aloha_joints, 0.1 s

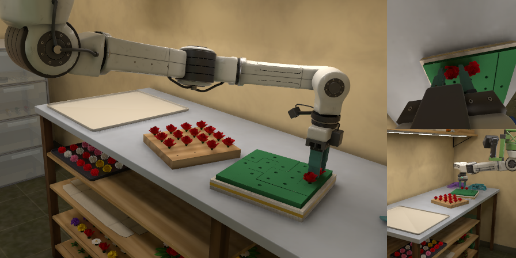R joints 2 78 81 47 -76 -88 31, 890 -315 62, 0 0 -100, -98 -18 0, 35. Torso joints 333. Base. Camera 9 -755 484, 66 67 -33, 73 -69 4
[0.039, 1.369, 1.420, 0.815, -1.324, -1.544, 0.544, 0.37, 0.333, 0.000, 0.000, 0.000]

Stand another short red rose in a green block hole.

[0.038, 1.370, 1.420, 0.816, -1.323, -1.544, 0.543, 0.41, 0.333, 0.000, 0.000, 0.000]
